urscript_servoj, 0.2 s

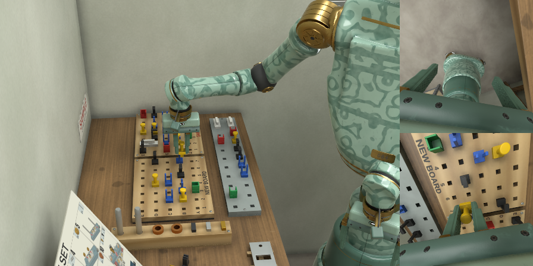R joints -22 34 43 98 84 -122 -23, 196 -586 894, -1 1 -100, 59 -81 -1, 21. L joints 14 -3 -35 102 66 -150 99, 346 42 899, 0 0 -100, 0 -100 0, 110. Torso joints 439. Base. Camera 1315 165 1774, -73 -45 -52, -52 85 0
servoj([-0.3837, 0.5870, 0.7456, 1.7151, 1.4600, -2.1263, -0.4066]) # right
rq_move(207) # right
servoj([0.2515, -0.0574, -0.6172, 1.7866, 1.1489, -2.6138, 1.7208]) # left
rq_move(0) # left
set_torso([0.439])
set_base([0.000, 0.000, 0.0000])

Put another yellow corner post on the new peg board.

servoj([-0.3360, 0.5715, 0.7056, 1.6374, 1.3679, -2.0407, -0.4868]) # right
rq_move(255) # right
servoj([0.2517, -0.0577, -0.6172, 1.7857, 1.1487, -2.6134, 1.7208]) # left
set_base([0.000, 0.000, 0.0001])
